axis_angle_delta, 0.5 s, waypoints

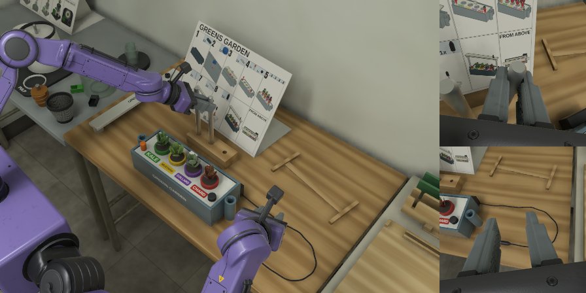R 453 -425 308, 73 30 -62, 37 -93 0, 32. L 683 11 206, 75 -36 -56, -44 -90 0, 15. Base. Camera -16 -757 1133, 47 49 -73, 72 -70 0

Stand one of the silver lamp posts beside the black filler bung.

right position: 0.0 0.0 0.0
left position: 0.0 -0.2 4.9; rotation: 0.86 -0.50 -0.13 0.1; gripper: 0.0
base: 0.0 0.0 0.0
